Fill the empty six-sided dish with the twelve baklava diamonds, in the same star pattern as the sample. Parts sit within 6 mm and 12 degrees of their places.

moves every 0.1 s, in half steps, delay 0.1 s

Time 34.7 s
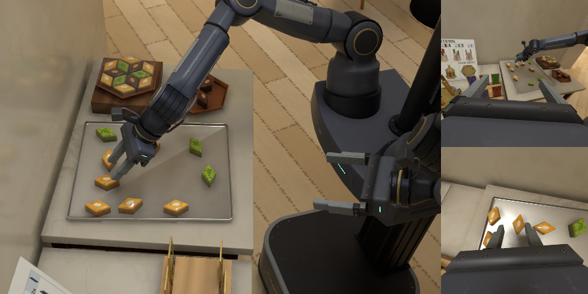C547 R448758464442579481469500595045e521685537 L559701418410529532533498595110e648629441

R473506432498478504500
R481510453498484504500
R488512473498490502500
hold
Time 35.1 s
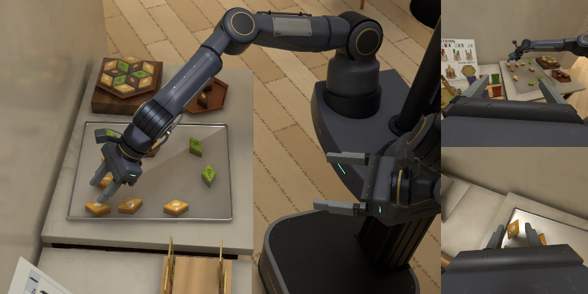C547 R441760448444578472454500589045e521697526 L559701418410529532533498595110e648629441

R500502500
R502498502
hold
R500500502
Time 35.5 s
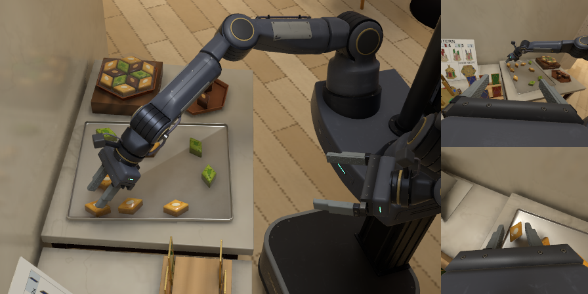C547 R441761447445578470453500588045e521699525 L559701418410529532533498595110e648629441

R502510502
R502522502500502500497
R500530502500504500496
R500532502
